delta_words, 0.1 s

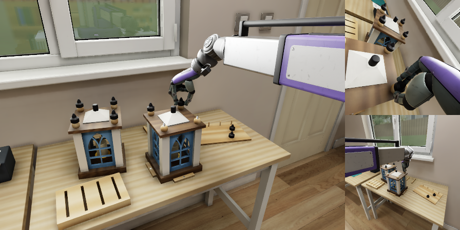R 35 323 765, 2 100 6, -95 0 30, 22, tips 15 29 122, 24 65 123, 6 66 123, -9 31 78, -18 32 70. Base. Camera 550, 0 44 90, 100 -1 0

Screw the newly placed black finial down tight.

R near 1 tipnear 1 cw 2 close 4t500499500i500496499m500495500r500500499l500500501 B500500500
